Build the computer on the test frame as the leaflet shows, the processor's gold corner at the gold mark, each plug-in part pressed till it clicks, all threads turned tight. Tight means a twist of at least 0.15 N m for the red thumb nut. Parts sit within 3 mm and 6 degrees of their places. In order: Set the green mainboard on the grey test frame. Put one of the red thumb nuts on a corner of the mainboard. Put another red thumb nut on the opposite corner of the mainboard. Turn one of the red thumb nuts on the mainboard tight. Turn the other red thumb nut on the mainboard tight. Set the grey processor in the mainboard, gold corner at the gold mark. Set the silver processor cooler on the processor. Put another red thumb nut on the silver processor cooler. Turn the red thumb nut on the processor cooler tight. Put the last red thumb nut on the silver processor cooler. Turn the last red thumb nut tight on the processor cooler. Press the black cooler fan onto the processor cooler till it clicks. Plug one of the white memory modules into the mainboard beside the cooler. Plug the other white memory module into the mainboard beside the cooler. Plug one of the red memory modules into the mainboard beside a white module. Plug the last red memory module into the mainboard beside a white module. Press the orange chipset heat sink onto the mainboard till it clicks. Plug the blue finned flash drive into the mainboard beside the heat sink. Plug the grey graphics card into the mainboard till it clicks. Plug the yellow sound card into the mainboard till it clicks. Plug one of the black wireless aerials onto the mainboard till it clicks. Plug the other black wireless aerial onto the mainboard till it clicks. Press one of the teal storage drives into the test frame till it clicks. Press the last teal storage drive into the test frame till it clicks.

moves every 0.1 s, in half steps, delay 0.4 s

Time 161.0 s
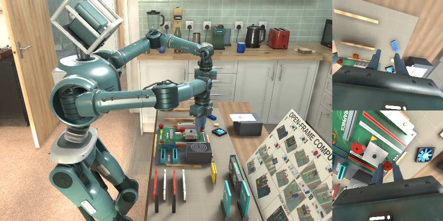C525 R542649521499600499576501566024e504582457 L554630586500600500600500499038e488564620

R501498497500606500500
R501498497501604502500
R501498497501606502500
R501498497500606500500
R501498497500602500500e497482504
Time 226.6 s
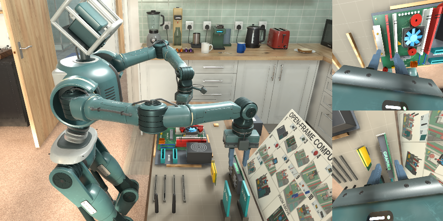C525 R567643447499600499600501499037e495585426 L528642542499600500461499408037e498575608

L579506582501532497500
L570516574502528499500
L561526562502524499500
L545540546500518500500
L533546532499514498500
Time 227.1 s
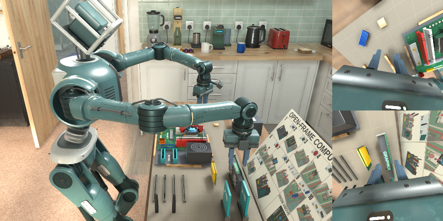C525 R567643447499600499600501499037e495585426 L551643568499600500432499427037e495579615

L519546517501510497500
L508538507502506499500
L504530503502504499500
L502518499
L500510500
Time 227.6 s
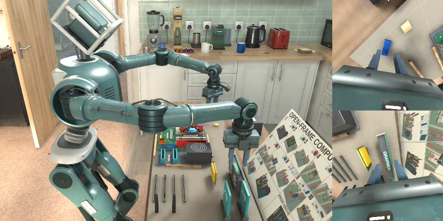C525 R567643447499600499600501499037e495585426 L564653581499600500420499441037e498586612

hold
hold
hold
hold
R501514502 L500508500
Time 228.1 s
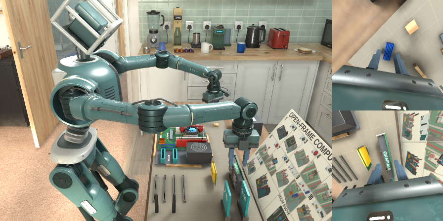C525 R567643447499600499600501499037e495585426 L565659582499600501418500443037e499590611

R502526504 L497518499
R504534503 L497520499
R501536502 L500514500498500501500
R500530500
R500518500 L500502500
R500508500
hold
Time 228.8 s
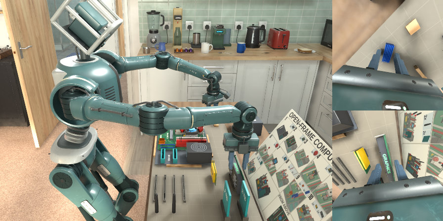C525 R567648448499600499600501499037e496587427 L565662582500600501418500443037e499591611

R500500500
R500500500500500500463 L500500500500500500463
hold
hold
hold
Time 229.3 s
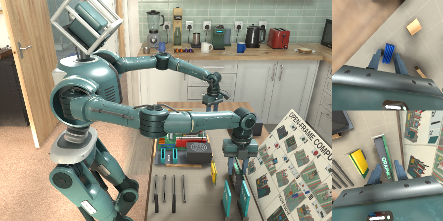C525 R567653448499600499600501499037e496589427 L565663582499600500418499443037e499592611

hold
hold
hold
hold
L498472496500496500500
